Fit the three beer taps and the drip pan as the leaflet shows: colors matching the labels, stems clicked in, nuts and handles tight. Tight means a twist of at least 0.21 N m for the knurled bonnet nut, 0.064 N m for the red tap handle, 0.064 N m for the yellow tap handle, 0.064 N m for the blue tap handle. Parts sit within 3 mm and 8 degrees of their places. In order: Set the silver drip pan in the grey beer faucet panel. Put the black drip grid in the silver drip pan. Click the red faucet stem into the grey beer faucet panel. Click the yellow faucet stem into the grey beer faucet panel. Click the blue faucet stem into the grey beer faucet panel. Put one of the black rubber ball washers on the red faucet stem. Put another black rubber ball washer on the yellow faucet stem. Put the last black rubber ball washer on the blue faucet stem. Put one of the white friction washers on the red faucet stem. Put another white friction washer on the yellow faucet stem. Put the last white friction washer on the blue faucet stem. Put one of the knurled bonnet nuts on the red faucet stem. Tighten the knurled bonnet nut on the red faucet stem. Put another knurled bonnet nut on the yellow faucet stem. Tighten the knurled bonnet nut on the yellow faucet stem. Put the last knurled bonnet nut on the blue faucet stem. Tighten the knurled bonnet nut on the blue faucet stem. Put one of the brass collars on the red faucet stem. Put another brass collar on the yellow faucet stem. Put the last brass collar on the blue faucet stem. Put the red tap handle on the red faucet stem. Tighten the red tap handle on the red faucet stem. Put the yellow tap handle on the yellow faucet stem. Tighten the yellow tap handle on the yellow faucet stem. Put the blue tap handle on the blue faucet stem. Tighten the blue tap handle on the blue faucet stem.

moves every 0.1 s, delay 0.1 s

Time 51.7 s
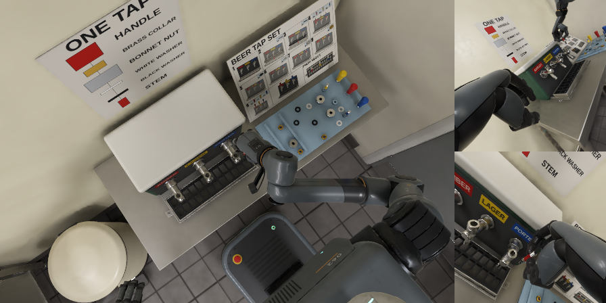C579 R512773301497600503438496578000t517534607i524553609m506545564r486543557e616746269 L436783198504585553494553415022t517473623i525434624m506434625r486434621e498724114

R456494468e452511496
R456494468500501501500e452508494
R456495469500501501500e452504494
R456495469501502501500e452497506
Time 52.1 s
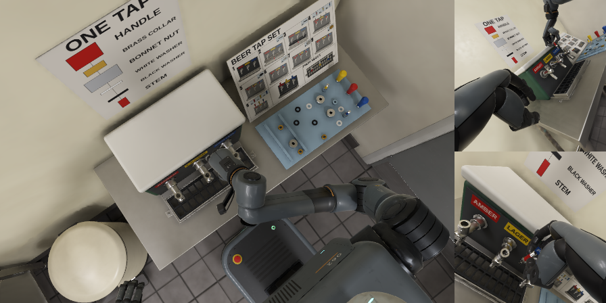C579 R493770288497600504440495580000t517534607i524553609m506545564r486543557e596751267 L436783198504585553494553415022t517473623i525434624m506434625r486434621e498724114

R457495470e452489519
R460496473500501501500e455486517
R466501480e463490504
R473507487e474494495
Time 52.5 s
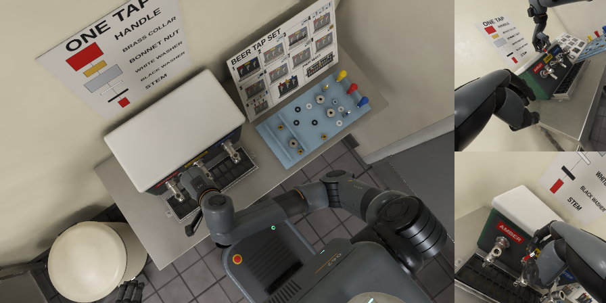C579 R474769275496600505442494581000t517534607i524553609m506545564r486543557e575747272 L435783198504585553494553415022t517473623i525434624m506434625r486434621e498724114

R480510493e483496494
R486511497500500500500e489497496
R493508499e494499498
R498503500t502503499i500497498
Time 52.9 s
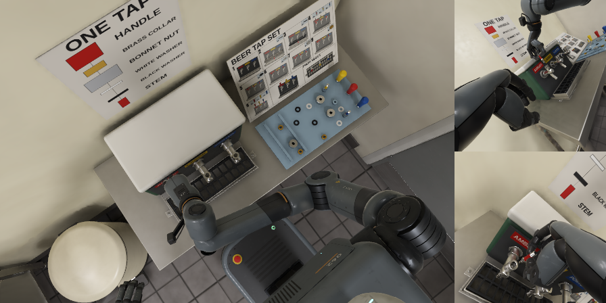C579 R464773271497600505442494581000t517534607i524553609m506545564r486543557e566745271 L435783198504585553494553415022t517473623i525434624m506434625r486434621e498724114

Rt502502499i500498498m500500501r500499501
Rm500499503r500499502
Rr500499503
Rm500499503
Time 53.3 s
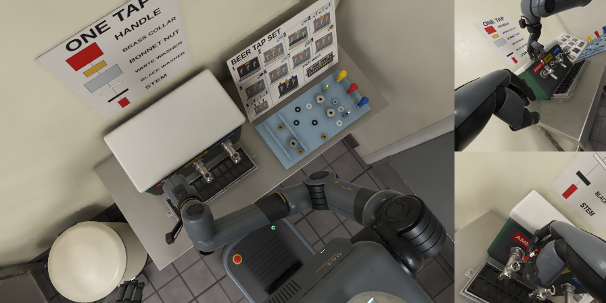C579 R464773271497600505442494581000t518533607i525553609m506545565r487542558e566745271 L436783198505585553494553415022t517473623i525434624m506434625r486434621e498724114

R500501500
R501504500499500500500
R501506499
R501506499
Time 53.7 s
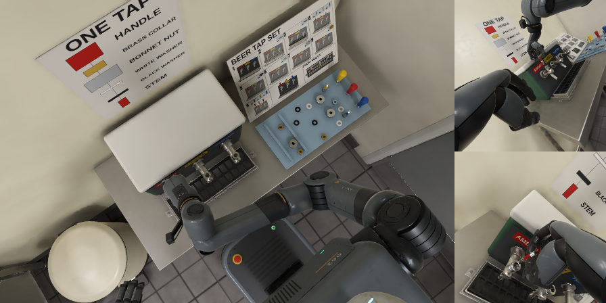C579 R464774271497600504442494581000t518533607i525554609m506544568r487542560e566745270 L435783198505585553494553415022t517473623i525434624m506434625r486434621e498724114

R501506499
R500507500500501499500
R500508500
R500509500
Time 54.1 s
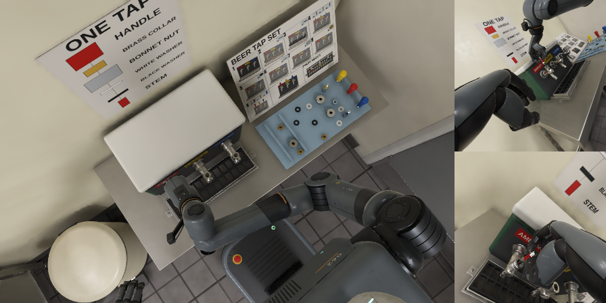C579 R464777271497600504442495581000t518533607i525554609m506544568r487542560e567746270 L436783198505585553494553415022t517473623i525434624m506434625r486434621e498724114

R500511501
R500511501
R501508500
hold
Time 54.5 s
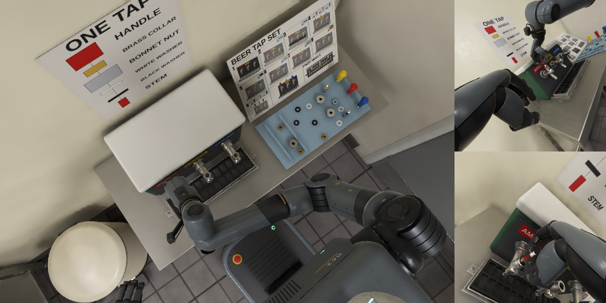C579 R464782271498600504442495582000t518533607i525554609m506544568r487542560e567746269 L436783198505585553494553415022t517473623i525434624m506434625r486434621e498724114

hold
hold
R500502500t500504499i500497499m500500501r500499501
R500504500t501506498i500494497m500501500
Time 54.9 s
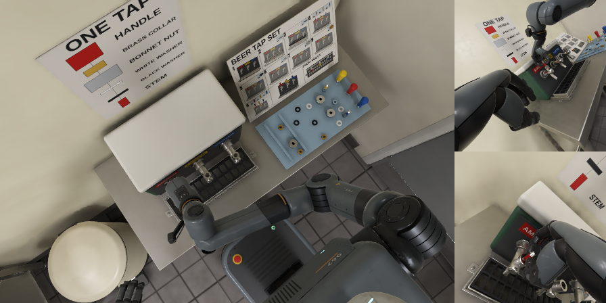C579 R464783271497600504442495582000t518533607i525554609m506544568r487542560e567746269 L436783198505585553494553415022t517473623i525434624m506434625r486434621e498724114

R500505500t501509497i499492496m500501498r500500499
R500507500t502510496i499491495m500500497r500501498
R500508501t502512495i499489494m500500497r500501497
R501510501t503514494i499488492m500500497
